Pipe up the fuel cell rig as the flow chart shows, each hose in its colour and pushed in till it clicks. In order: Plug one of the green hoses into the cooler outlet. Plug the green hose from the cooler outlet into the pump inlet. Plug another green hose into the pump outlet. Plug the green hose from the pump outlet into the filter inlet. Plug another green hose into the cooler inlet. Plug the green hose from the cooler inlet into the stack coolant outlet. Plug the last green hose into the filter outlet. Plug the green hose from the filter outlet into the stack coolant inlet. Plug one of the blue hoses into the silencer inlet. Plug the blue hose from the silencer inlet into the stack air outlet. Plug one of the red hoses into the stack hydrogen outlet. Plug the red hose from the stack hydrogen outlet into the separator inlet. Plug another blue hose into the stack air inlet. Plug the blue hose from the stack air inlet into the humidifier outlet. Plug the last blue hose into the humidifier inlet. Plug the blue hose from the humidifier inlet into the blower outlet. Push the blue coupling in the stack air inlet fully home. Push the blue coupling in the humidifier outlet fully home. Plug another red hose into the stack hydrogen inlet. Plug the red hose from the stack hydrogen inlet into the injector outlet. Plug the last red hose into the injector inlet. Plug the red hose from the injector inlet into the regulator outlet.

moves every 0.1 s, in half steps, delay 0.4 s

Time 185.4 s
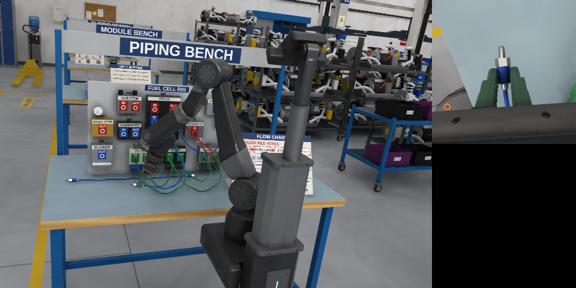C517 R437663616461592502501498600016e505537578

R489446545502540501500
R487452552500540500500
R483460560500538500500
R480468567500538500500
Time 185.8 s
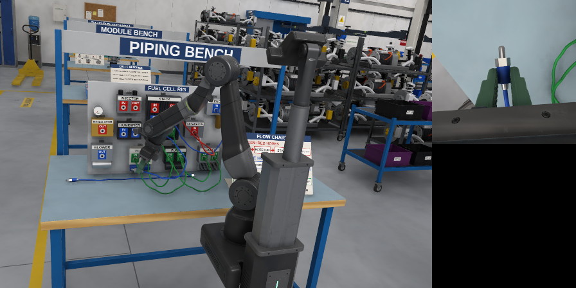C517 R435650623464592514529497596016e511534574

R479472571500538500500
R480476575499538502500
R478480577499538502500
R477482579499538502500
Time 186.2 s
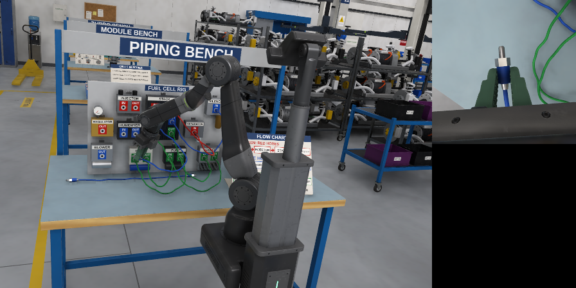C517 R431642636470592524555497583015e509535576

R477482579499538502500
R482482578499540502500
R486484577499538502500
R492488571499532502500
